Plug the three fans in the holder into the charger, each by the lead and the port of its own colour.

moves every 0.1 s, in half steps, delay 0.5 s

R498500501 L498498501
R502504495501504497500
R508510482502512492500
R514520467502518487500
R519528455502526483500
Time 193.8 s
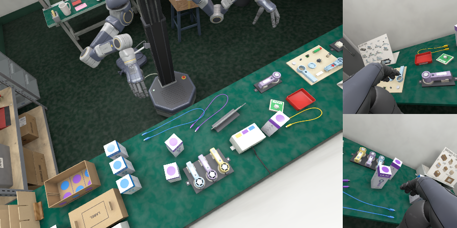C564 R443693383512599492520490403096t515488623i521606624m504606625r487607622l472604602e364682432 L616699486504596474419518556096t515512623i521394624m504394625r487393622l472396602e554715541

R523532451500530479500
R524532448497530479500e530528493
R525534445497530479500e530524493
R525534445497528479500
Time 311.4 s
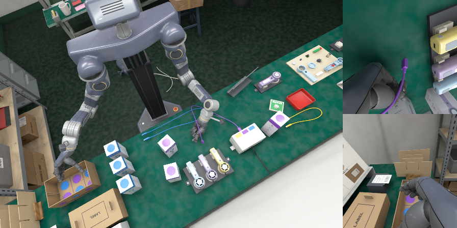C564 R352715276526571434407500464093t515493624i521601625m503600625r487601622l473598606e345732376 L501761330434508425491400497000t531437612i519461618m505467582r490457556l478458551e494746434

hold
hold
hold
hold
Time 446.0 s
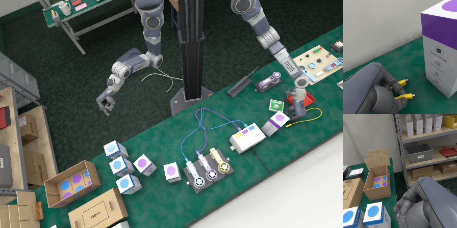C564 R394700350505571430400501494000t521544580i517546624m507544574r490540566l478539560e449709446 L645768360469594486459500591000t513464624i517448626m506456567r490460560l479461554e612695453

Lm500500508
Lm500499508
Lt504483494m500499507
Lm500500506
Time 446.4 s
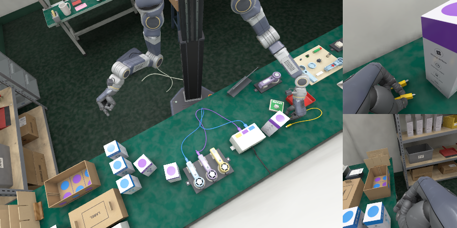C564 R394700350505571430400501494000t521544580i517546624m507544574r490540566l478539560e449709446 L645767360469594486459500591000t514465624i517448625m506456564r490459557l478459552e613695454

Lm500501505
Lm500502504
hold
hold
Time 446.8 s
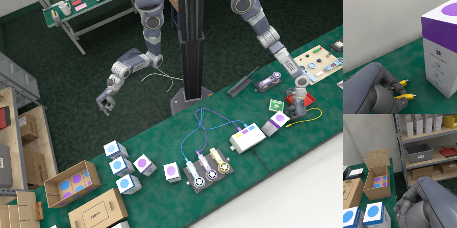C564 R394700350505571430400501494000t521544580i517546624m507544574r490540566l478539560e449709446 L645767361469594486459500591000t514465624i519448626m506457573r490459557l478459551e613695454

Lm500503503
Lm500501505
hold
Lm499500505
Lm499501505
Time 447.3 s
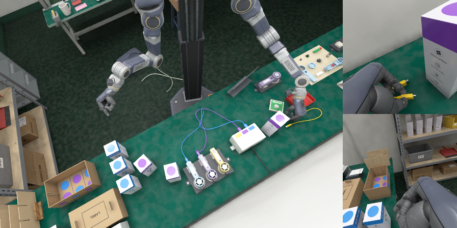C564 R394700350505571430400501494000t521544580i517546624m507544574r490540566l478539560e449709446 L645767361469594486459500591000t514465624i519448626m506459580r490459557l478459551e613695454

hold
Lm500501505
hold
hold
Lm500500505
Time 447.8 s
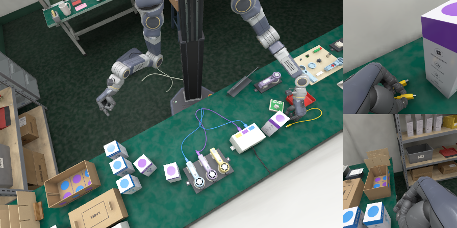C564 R394700350505571430400501494000t521544580i517546624m507544574r490540566l478539560e449709446 L645767361469594486459500591000t514465624i519448626m506460587r490459557l478459551e613695454

hold
Lm500500505
Lm500500505
Lm500500505
Lm500499505
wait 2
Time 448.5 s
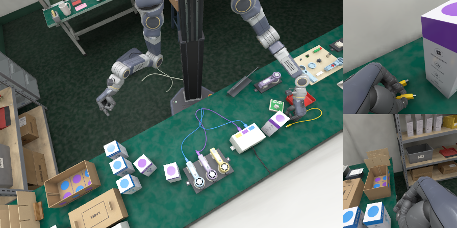C564 R394700350505571430400501494000t521544580i517546624m507544574r490540566l478539560e449709446 L645767361469594486459500591000t515465624i519448626m505461596r490459557l478459551e613695454

hold
Lm500499504
hold
Lm500499504
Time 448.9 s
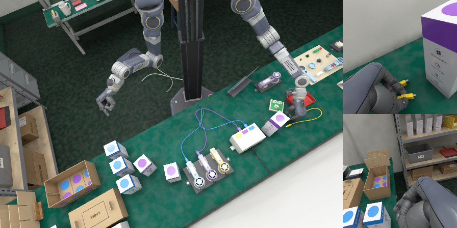C564 R394700350505571430400501494000t521544580i517546624m507544574r490540566l478539560e449709446 L645767361469594486459500591000t515465624i519448626m505461601r490459557l478459551e613695454

Lm500499504
Lm500499504
Lm500499504
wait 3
L487480509504500500500
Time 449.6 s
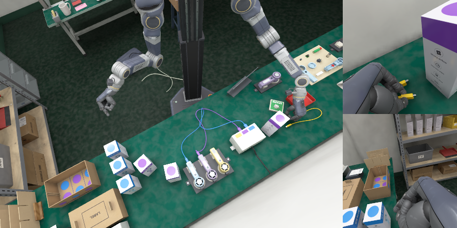C564 R394700350505571430400501494000t521544580i517546624m507544574r490540566l478539560e449709446 L645767361469594486459500591000t515465624i519448626m505460607r490459557l478459551e613695454

L472458520510500501500
L456440528514500504500
L445430532517498507500
L439426535521498509500e507490537
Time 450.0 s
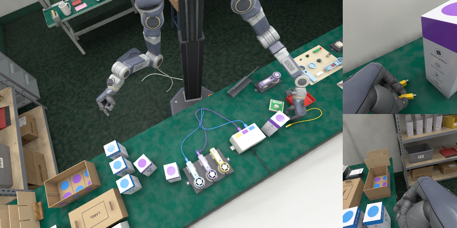C564 R394700350505571430400501494000t521544580i517546624m507544574r490540566l478539560e449709446 L645767361469594486459500591000t515465624i519448626m505459611r490459557l478459551e613695454

L437426534520498512500e511488528
L436428533519498515500e511488519
L432430530518498517500
L432430530518498517500
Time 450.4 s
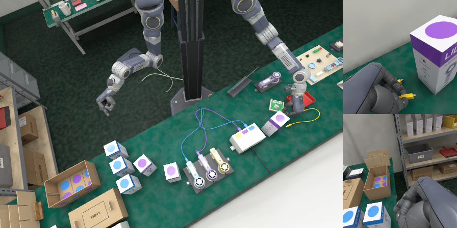C564 R394700350505571430400501494000t521544580i517546624m507544574r490540566l478539560e449709446 L638758365467594493459492591000t515465624i519448626m505458611r490459557l478459551e612695461

L430432531518498517500
L429434532518498520500
L429434532519498522500e516488496
L428436530519496522500e517488493
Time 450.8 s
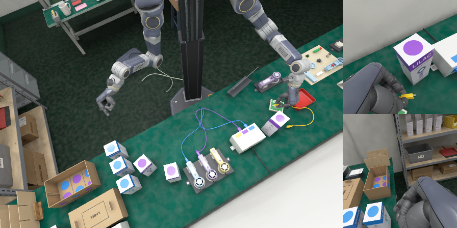C564 R394700350505571430400501494000t521544580i517546624m507544574r490540566l478539560e448709446 L624742373459591506458476588000t515465624i519448626m505458611r490459557l478459551e613693468

L426438531516496521500e511492492
L424438532516496521500e505496493
L424438532516494521500e503498489
L423442535515492519500e501502490
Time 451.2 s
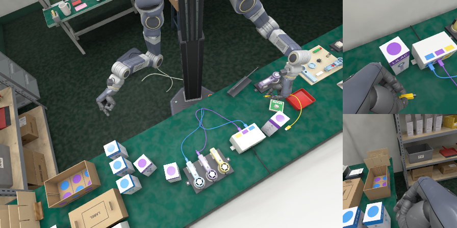C564 R394700350505571430400501494000t521544580i517546624m507544574r490540566l478539560e449709446 L609727380448584516460459582000t515465624i519448626m505458611r490459557l478459551e614692469

L423444535515492519500e504500491
L423444535514490517500e517484493
L421446534516488516500e530470497
L418452533518486516500e532468492
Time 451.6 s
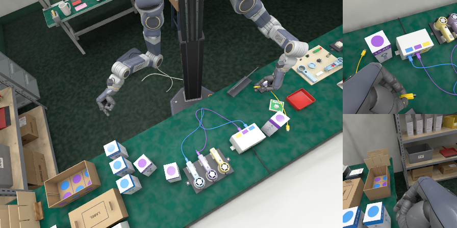C564 R394700350505571429400501494000t521544580i517546624m507544574r490540566l478539560e448709446 L592713387435573523464444575000t515465624i519448626m505458611r490459557l478459551e616690468

L416456530518484516500e534464484
L412466523519478515500e526476468
L415476515522474511500e510496451
L429490504520476507500e497506449
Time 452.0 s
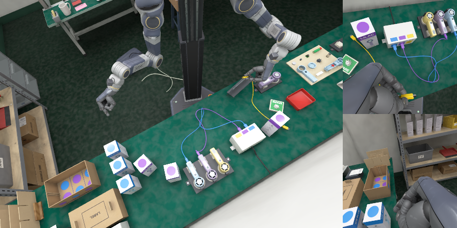C564 R394700350505571429400501494000t521544580i517546624m507544574r490540566l478539560e448709446 L575700394425561525466432565000t515465624i519448626m505458611r490459557l478459551e618689467

L450500495516480505500e493508458
L468504495512486505500e495506471
L479506495506490503500
L492504498504494503500
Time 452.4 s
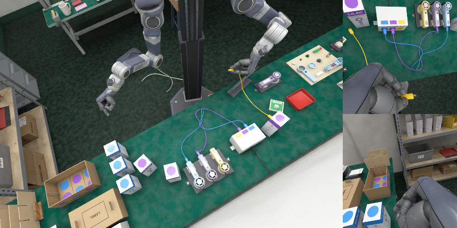C564 R394700350505571430400501494000t521544580i517546624m507544574r490540566l478539560e448709446 L556691400416550522466420549000t515465624i519448626m505458611r490459557l478459551e625682463

L498500501
hold
hold
L497516486504494500500
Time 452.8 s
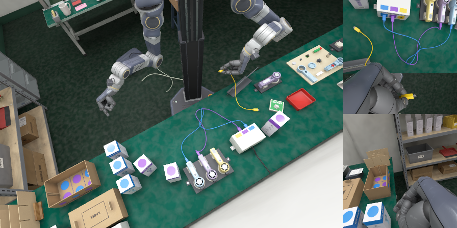C564 R394701350505571430400501494000t521544580i517546624m507544574r490540566l478539560e449709446 L545691399412545515463414535000t515465624i519448626m505458611r490459557l478459551e624683454

L493536470508486502500
L487554455512478505500
L485564442517472507500
L483570439517468507500
L483572439515468508500e470526487
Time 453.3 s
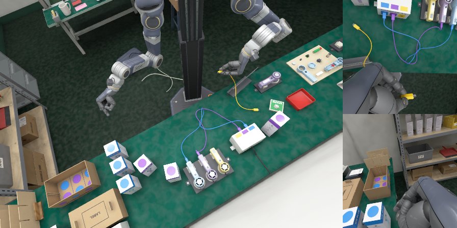C564 R394700350505571429400501494000t521544580i517546624m507544574r490540566l478539560e448709446 L544692399411544514463413534000t515465624i519448626m505458611r490459557l478459551e623684453

L484572441515468510500e469524489
L485570440512468509500
L485570440512466509500
L483570439510466510500
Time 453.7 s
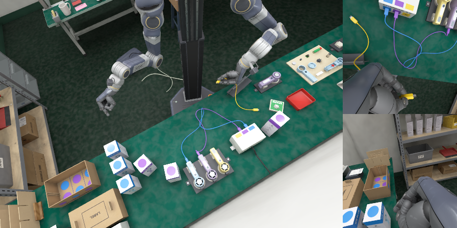C564 R394700350505571430400501494000t521544580i517546624m507544574r490540566l478539560e448709446 L542702388408540505462410519000t515465624i519448626m505458611r490459557l478459551e619689450

L483570439510466510500
L483570439507466510500e468516479
L484570438506466511500
L484570438506466511500
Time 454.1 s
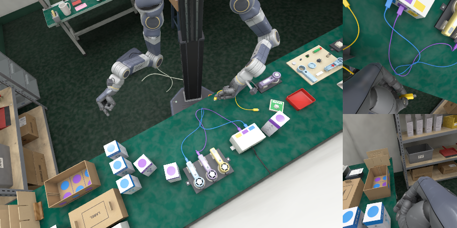C564 R394700350505571430400501494000t521544580i517546624m507544574r490540566l478539560e449709446 L538718373407533487466406500000t515465624i519448626m505458611r490459557l478459551e611695447

L483568439506464511500
L483568439505464509500
L482568437503464510500e473500458
L480566438501464511500e473496451
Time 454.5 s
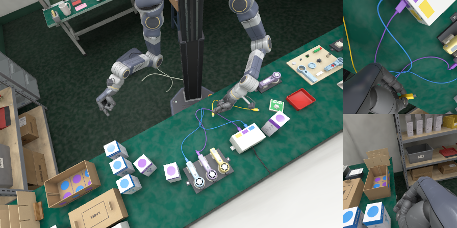C564 R394700350505571430400501494000t521544580i517546624m507544574r490540566l478539560e449709446 L534734359410528466476404484000t515465624i519448626m505458611r490459557l478459551e603700444

L485558447501468511500
L486546458502474508500
L489530467500482504500
L492518477499488503500
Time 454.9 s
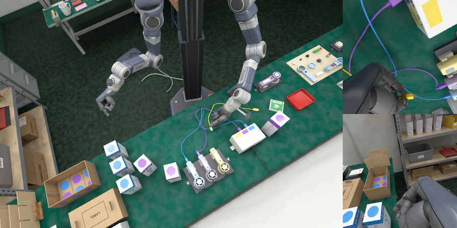C564 R394700350505571430400501494000t521544580i517546624m507544574r490540566l478539560e449709446 L530750344420524446488404475000t515465624i519448626m505458611r490459557l478459551e595702438

L499508489499492503500
hold
L501498502
hold
